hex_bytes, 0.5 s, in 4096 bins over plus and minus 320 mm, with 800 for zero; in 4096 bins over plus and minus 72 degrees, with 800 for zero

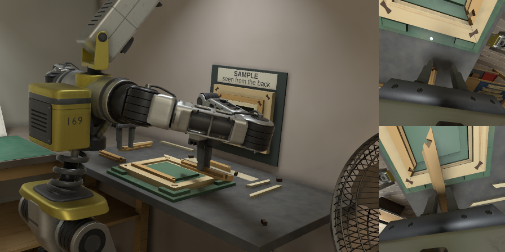R 73 385 1363, 0 100 0, 72 0 70, 20. L -219 395 1611, 0 100 0, -70 0 -71, 43. Base. Camera 1339, 1 19 98, 100 -7 0

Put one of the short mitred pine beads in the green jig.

AFF98D832800800800FFF56978A8308008008009C8800800800
